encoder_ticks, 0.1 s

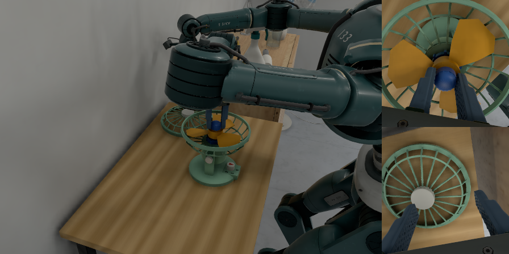R joints 85 17 -89 63 -94 88 -142, 574 -96 117, 0 0 -100, 14 -99 0, 74. L joints 107 42 -108 122 -83 78 -162, 368 138 162, 0 0 -100, -86 -51 0, 26. Torso joints 369. Base. Camera 93 811 633, 38 -74 -56, -88 -47 1
3014,2237,1040,2761,975,3047,434,74,3267,2522,818,3439,1108,2932,208,26,369,0,0,2048

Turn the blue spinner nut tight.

3016,2237,1041,2761,975,3049,434,74,3284,2517,802,3440,1117,2921,414,47,368,0,0,2048
